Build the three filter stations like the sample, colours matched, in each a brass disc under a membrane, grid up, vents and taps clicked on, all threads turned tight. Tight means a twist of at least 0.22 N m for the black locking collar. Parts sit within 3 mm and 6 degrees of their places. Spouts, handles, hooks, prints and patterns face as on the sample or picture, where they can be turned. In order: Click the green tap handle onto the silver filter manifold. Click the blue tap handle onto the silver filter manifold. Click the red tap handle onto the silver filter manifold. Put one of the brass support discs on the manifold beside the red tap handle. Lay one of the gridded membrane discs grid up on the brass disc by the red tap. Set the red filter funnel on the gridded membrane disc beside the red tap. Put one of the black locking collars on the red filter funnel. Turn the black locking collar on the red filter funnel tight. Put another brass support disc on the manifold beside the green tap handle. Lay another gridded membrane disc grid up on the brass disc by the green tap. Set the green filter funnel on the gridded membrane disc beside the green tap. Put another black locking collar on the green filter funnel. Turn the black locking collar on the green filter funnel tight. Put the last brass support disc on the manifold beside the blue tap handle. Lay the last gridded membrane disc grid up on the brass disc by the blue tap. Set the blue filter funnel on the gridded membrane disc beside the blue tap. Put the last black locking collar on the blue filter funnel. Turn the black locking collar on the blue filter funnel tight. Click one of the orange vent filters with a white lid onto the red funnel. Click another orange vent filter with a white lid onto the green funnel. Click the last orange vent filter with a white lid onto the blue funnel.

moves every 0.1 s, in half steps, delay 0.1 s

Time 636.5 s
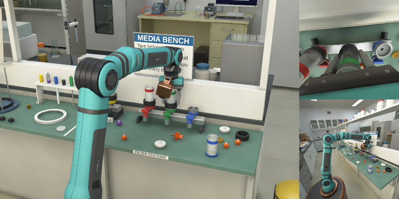C522 R525671648500600500597500478059

hold
R498496499500454500510
R498496499500408500509
R498498499500372500500
R498498499500364500500
R498498499500362500500
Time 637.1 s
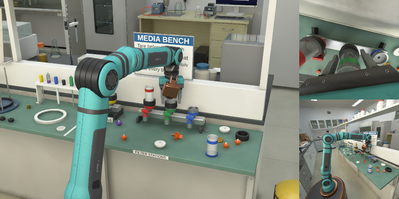C522 R525671648500600500598500518068

R498498499500360500500
R498498499501360498500
R498498499501360498500
R498498499501362498500
R498498499500368500500
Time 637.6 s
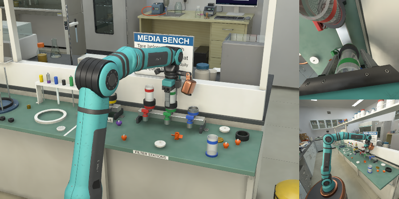C522 R525671648500600500537500593068

R498498499500406500500
hold
R498496496501484498500
hold
hold
